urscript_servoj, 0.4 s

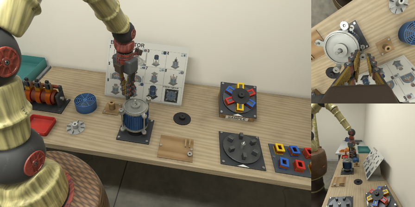R joints -10 9 34 96 0 40 -166, 549 89 981, 1 0 -100, 8 100 0, 19. Torso joints 264. Base. Camera -72 -399 1614, 66 36 -66, 51 -86 4
servoj([-0.1659, 0.1602, 0.6000, 1.6755, 0.0069, 0.6946, -2.9030])
rq_move(219)
set_torso([0.264])
set_base([0.000, 0.000, 0.0000])

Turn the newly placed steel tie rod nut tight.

servoj([-0.1676, 0.1573, 0.6003, 1.6787, 0.0025, 0.6939, -2.6149])
rq_move(228)
set_base([0.000, 0.000, -0.0003])
